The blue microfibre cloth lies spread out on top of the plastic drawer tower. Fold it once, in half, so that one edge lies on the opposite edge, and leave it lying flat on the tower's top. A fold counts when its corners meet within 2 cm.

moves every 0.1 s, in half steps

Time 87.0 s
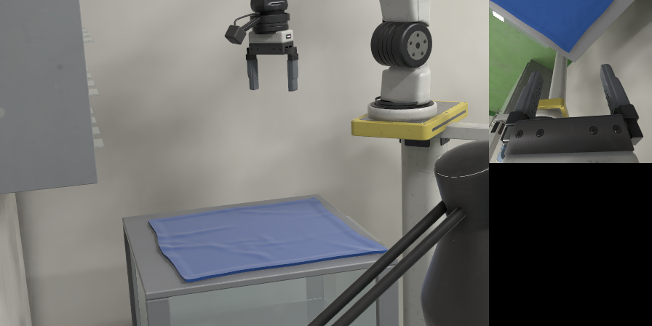C514 R512557613500600500415500553068

R500500500500500500460
R492502502500504500460
R478502504500512500464
R463510507500522500500
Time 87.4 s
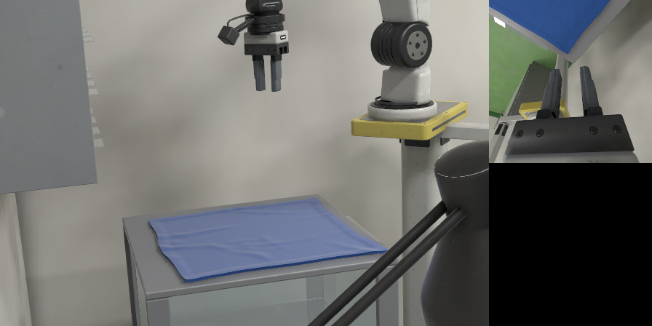C514 R509557614500600500419500558022

R451520511500528500500
R447530512500532500500
R447540512500534500500
R449552510500534500500
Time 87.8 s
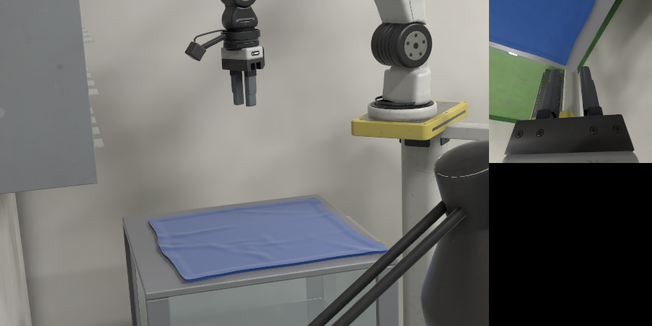C514 R498565617501600500435500576022

R451562510500532502500
R457572510500532502500
R463580509500532500500
R469586506500532500500
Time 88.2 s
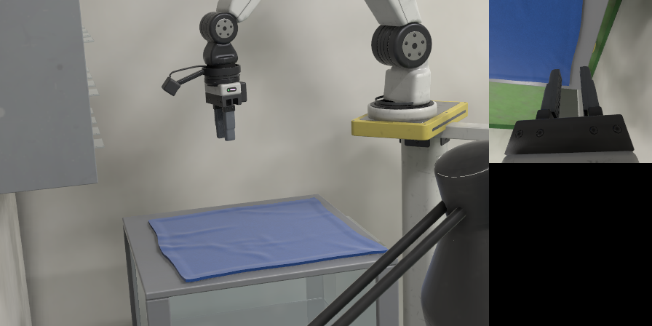C514 R489581619501600500455500590022

R473590505500532500500
R480588504500528502500
R488584502500522502500
R492570502498514500500
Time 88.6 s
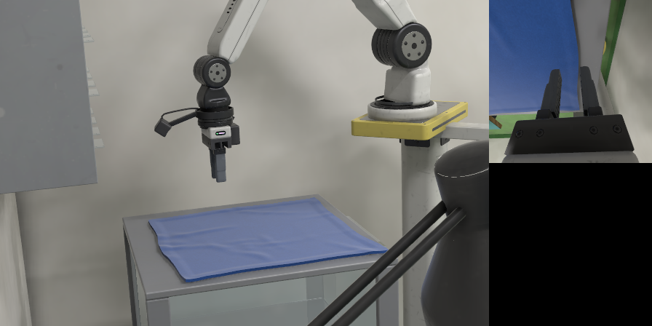C514 R485600619500600500473500596022

R496550501
R498528500500502500500
R500512500
hold
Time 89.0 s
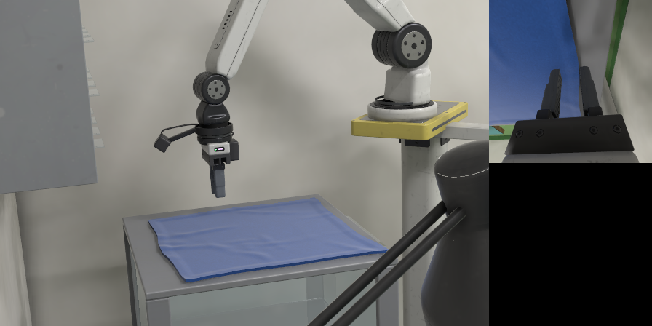C514 R484605619500600500475500597022

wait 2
R500502500
R500506500
R500510500
R502512498
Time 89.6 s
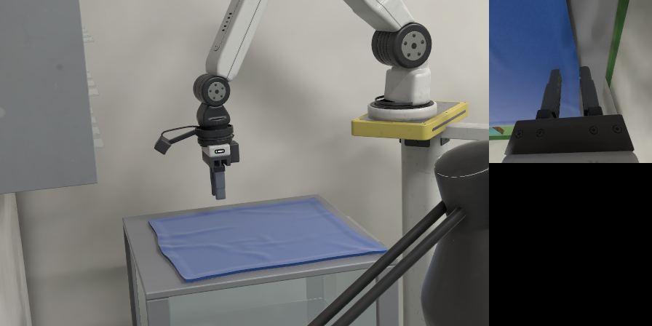C514 R484607619500600500475500597022

R502510498
R500510500
R500510500
R500510500
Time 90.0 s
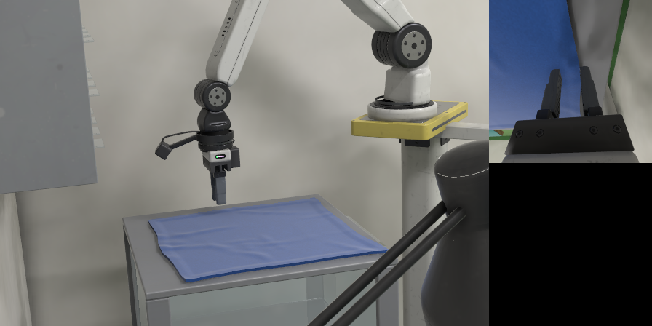C514 R485609619500600500475500597022

R500510500
R500510500
R500510500
R500512500
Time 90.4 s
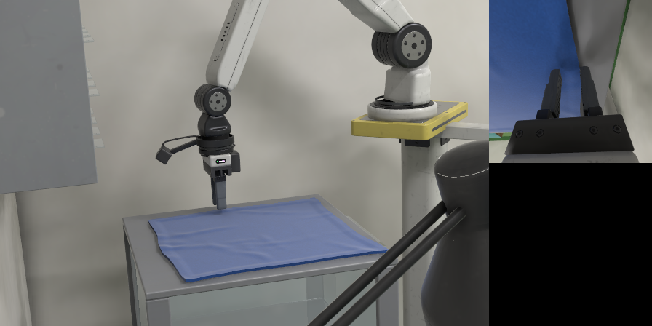C514 R485611619500600500475500597022

R500512500
R500510500
R498508500
R498508500
